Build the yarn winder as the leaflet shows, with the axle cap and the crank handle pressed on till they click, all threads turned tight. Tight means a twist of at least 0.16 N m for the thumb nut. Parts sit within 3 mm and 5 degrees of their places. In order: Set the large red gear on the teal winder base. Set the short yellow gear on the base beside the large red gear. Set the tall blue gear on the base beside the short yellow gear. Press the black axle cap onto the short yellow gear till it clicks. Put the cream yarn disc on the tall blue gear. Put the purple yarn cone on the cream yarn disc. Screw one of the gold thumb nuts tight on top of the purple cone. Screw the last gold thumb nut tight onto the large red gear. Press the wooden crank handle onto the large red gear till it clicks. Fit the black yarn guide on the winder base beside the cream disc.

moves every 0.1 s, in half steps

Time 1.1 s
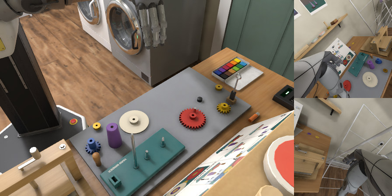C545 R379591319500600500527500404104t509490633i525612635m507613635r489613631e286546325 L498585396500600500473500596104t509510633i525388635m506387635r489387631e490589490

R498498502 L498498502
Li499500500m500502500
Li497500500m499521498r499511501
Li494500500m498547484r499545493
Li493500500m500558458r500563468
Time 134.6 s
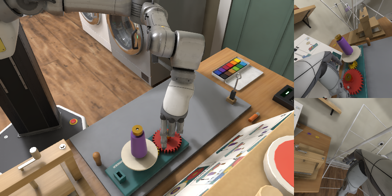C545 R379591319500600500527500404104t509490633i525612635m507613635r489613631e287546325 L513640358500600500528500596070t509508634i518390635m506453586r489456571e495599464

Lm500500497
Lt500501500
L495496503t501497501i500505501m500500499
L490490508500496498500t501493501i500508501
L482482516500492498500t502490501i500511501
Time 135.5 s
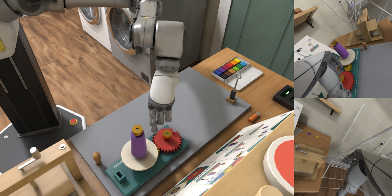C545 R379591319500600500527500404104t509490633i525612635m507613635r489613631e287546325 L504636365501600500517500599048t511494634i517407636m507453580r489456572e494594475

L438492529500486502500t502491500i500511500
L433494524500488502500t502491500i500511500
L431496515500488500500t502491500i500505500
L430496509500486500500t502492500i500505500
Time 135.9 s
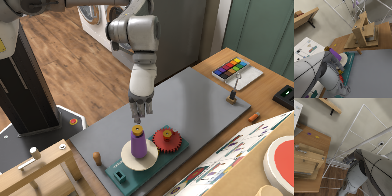C545 R379591319500600500527500404104t509490633i525612635m507613635r489613631e287546325 L490635370501600500507500600031t513483634i517419636m507453580r489456572e492596482

L431498497500486500500t500501500i500504500
L434500485502486502500t500492498i501515497m500500498r500500498
L438500474502488502500t500501500i499501500m500501500r500501500
L442500466500488500500t500497500i499497500m500500501
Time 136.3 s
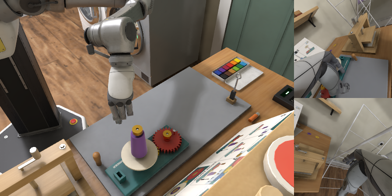C545 R379591319500600500527500404104t509490633i525612635m507613635r489613631e287546325 L476636367500600500496500600020t514477633i517429634m507453579r489456571e493597478

L448502457498486500500t500500501m500500501r500500501
L452504450498486500500
L459506446500488500500
L464506443500488500500
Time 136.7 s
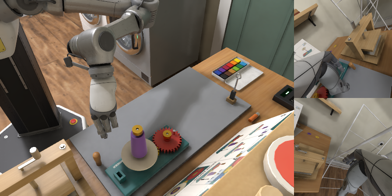C545 R379591319500600500527500404104t509490633i525612635m507613635r489613631e287546325 L467637356500600501486499599023t514477634i516422635m507453580r489456571e495603463

L470508442498486500500
L474512443498486500500
L482514455498486500500
L489514469498488500500
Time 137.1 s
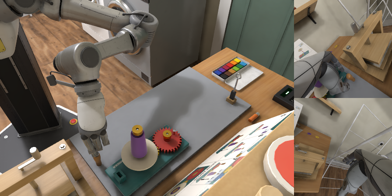C545 R379591319500600500527500404104t509490633i525612635m507613635r489613631e287546325 L462640344500600501476499597023t514477634i516422635m507453580r489456572e492612446

L493510484
hold
hold
hold
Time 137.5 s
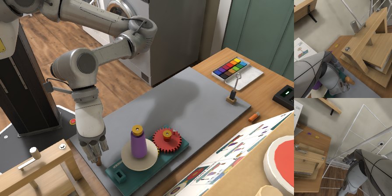C545 R379591319500600500527500404104t509490633i525612635m507613635r489613631e287546325 L461642342500600500473500596023t514477634i516422635m507453580r489456572e491614444

L501518504t501495500i500502500
L501538506t501493500i500504500
L501536504i500504500
L500520502t501495500i500504500
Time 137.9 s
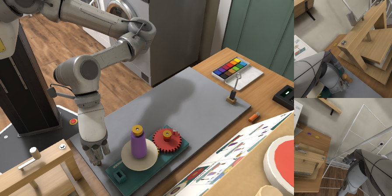C545 R379591319500600500527500404104t509490633i525612635m507613635r489613631e287546325 L462647342500600500473500596016t515471634i516425635m507453580r489456572e490617446

L498508502t501496500i500504500
L498502502t501496500i500504500
Lt501496500i500505500
Lt501496500i500505500
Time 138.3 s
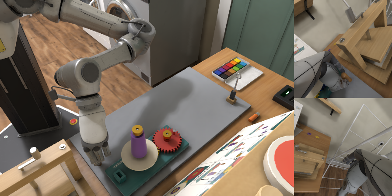C545 R379591319500600500527500404104t509490633i525612635m507613635r489613631e287546325 L462649342500600500473500596009t516466634i517430635m507453580r489456572e490618446

Lt501496500i500505500
Lt500497499i500503499
Lt501490497i502510497m500500498r500500498
Lt502482494i503517494m500500496r500500497
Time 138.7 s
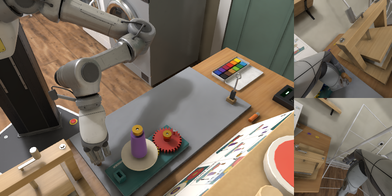C545 R379591319500600500527500404104t509490633i525612635m507613635r489613631e287546325 L462649342500600500473500596006t516465634i517432635m507453580r489456571e490618446

L498494502t502480493i503519493r500500497
L499478504500498500500t502480493m500500497r500500497
L501456506t501484495i502516495m500500497r500500497
L507432514500498500500t500490497i501510497m500500497r500500497
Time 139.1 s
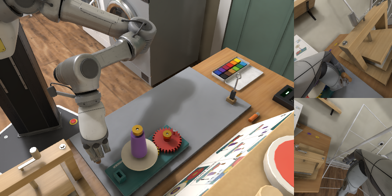C545 R379591319500600500527500404104t509490633i525612635m507613635r489613631e287546325 L462645343500600500472500596005t516464634i517433635m507453575r489456567e491616446

L515414524500496500500t500492498i501508498m500500497r500500497
L528414537500494500500t500491497i501509497m500500497r500499497
L543424547500494500500t501488497i502511497m500500497r500499497
L557440554500494500500t501486496i502513496m500500497r500499497
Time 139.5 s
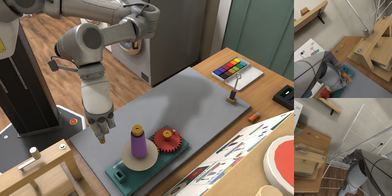C545 R379591319500600500527500404104t509490633i525612635m507613635r489613631e287546325 L467630348500600499469501595006t516464634i516432635m507453572r489456564e495603453

L570456555500494500500t501484495i502515495m500500497e506452573
L581472551502494500500t502482494i503517494m500499498r500499498e499468567
L586482544502494500500t501481493i503519493m500499498
L592494535500494498500t501481493r499498499
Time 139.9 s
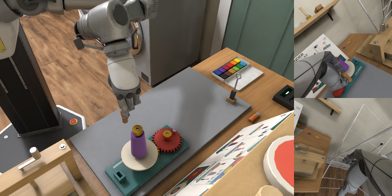C545 R379591319500600500527500404104t509490633i525612635m507613635r489613631e287546325 L483621360500600499465500594005t516464634i517433635m507452568r489455561e495595469

L595504526500492498500t501481493
L595514513500492498500t501481493
L595522505500494498500t501481493
L589536498500494498500t501481493
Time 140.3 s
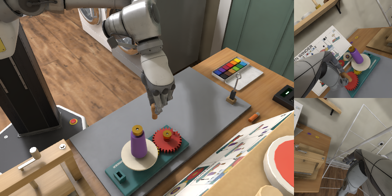C545 R379591319500600500527500404104t509490633i525612635m507613635r489613631e287546325 L506624364499600499461500592005t516463634i517433635m507452568r488453560e494596474

L576548493500492498500t501481493
L547550492500494498500t501481493
L518542494t501481493
L500524498498498498500t501481493
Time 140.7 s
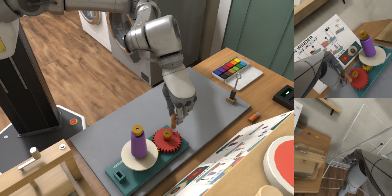C545 R379591319500600500527500404104t509490633i525612635m507613635r489613631e287546325 L518634363499600500457500590005t516463634i517433635m507452568r488453560e494601472

Lt501484495i503516495
Lt500490497i502510497
Lt500492498i502508498
Lt500492498
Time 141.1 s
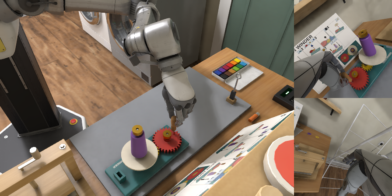C545 R379591319500600500527500404104t509490633i525612635m507613635r489613631e287546325 L517635363500600499457501590006t516464634i517432635m507452568r488453560e493602472

L500500502500500498500t500492498i501509498
L500504502t500491498
L498506502t500491498
L498506502t500491497
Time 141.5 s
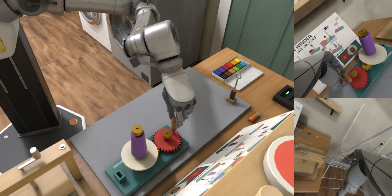C545 R379591319500600500527500404104t509490633i525612635m507613635r489613631e287546325 L518636363501600500457501590006t516464634i517432636m507452567r488453560e493602472

L498506502t500491497
L498508502t500491497
L498508502t500491497
L498508502t500491497
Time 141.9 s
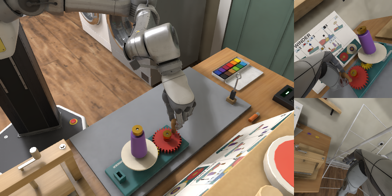C545 R379591319500600500527500404104t509490633i525612635m507613635r489613631e287546325 L518638363501600500457501590006t516464634i517432636m507452567r488453560e493604472

L498506502t500492497
L498506502t500492498
L498506502t500492498
L498506502t500491498
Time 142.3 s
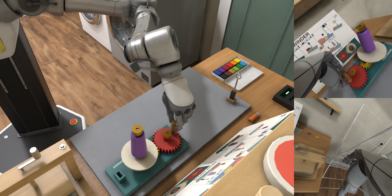C545 R379591319500600500527500404104t509490633i525612635m507613635r489613631e287546325 L518641362501600500457501590006t516464634i517432636m507452567r488453560e493605472

L498504502t500491498
Lt500491498
Lt500491497
Lt500489497i501510497
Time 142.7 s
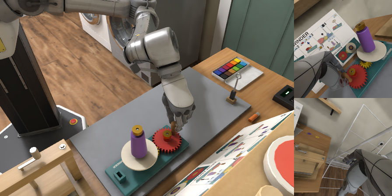C545 R379591319500600500527500404104t509490633i525612635m507613635r489613631e287546325 L518641363501600500457501590006t516464634i517432636m507452567r488453560e492605472

Lt501491497i501509497
L498498502500494500500t500491498
L497498503498490500500t500491498
L497496503498492500500t500491498i501508498
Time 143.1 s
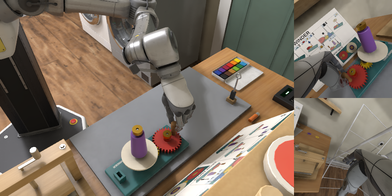C545 R379591319500600500527500404104t509490633i525612635m507613635r489613631e287546325 L518641363501600499453501588006t516465634i517433635m507452567r488453560e492606472

Lt500490497i501509498
Lt500491497i501508498
Lt500491497
L496498501t500492497
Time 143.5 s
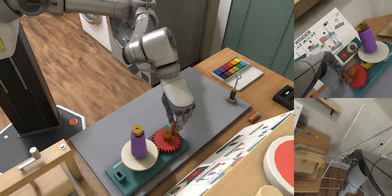C545 R379591319500600500527500404104t509490633i525612635m507613635r489613631e287546325 L518641363501600499452501588006t516464634i517432635m507452567r488453560e492606473

L496498501500498498500t500492498
Lt500492498
Lt500491498
Lt500491498
Lt500491498
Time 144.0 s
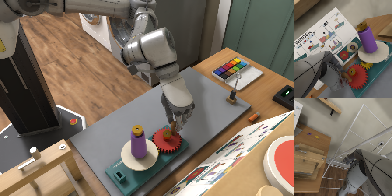C545 R379591319500600500527500404104t509490633i525612635m507613635r489613631e287546325 L517641363501600499451501587006t516464634i517432635m507452567r488453560e492606472

Lt500491498
Lt500493498i501507498
Lt500498499i500502499
Lt500501500i500499500
hold
Lt500501500i500499500
Lt500501500i500499500
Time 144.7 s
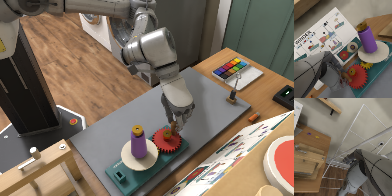C545 R379591319500600500527500404104t509490633i525612635m507613635r489613631e287546325 L517641363501600499451501587009t516466634i516431635m507452567r488453560e492606472

Lt500503500i500497500
Lt499506500i500495500m500501503r500502503
Li500497500m500501506r500501505
Lm500500508r500501506
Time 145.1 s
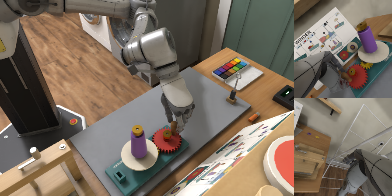C545 R379591319500600500527500404104t509490633i525612635m507613635r489613631e287546325 L517641363501600499451501587016t515471634i516426635m507453570r488454563e492606472

Lm500500507r501501506
Lm500500502r501501505
L498494502m500500502r501502504
L498486502m499500502r500501503
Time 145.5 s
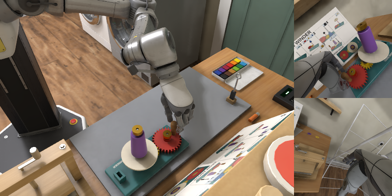C545 R379591319500600500527500404104t509490633i525612635m507613635r489613631e287546325 L517641363501600499451501587017t515472634i517426635m507453576r489456570e492606472

L498474502
L498468500m500500502
L498470500m500500502
L498482500m500500502
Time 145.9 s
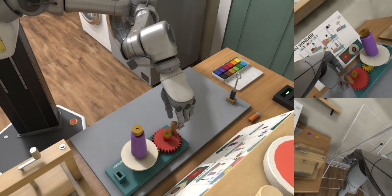C545 R379591319500600500527500404104t509490633i525612635m507613635r489613631e287546325 L517636362501600499451502587017t515472634i517426635m507453579r489456571e493603472

hold
hold
hold
Lt501496500i500503500
L500496502500498502500t501494500i500505500
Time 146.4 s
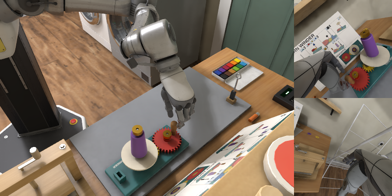C545 R379591319500600500527500404104t509490633i525612635m507613635r489613631e287546325 L517635362501600499451501587016t515472634i517426635m507453580r489456571e493603472

hold
Lt501495500i500505500
Lt501496500i500505500
Lt501496500i500505500
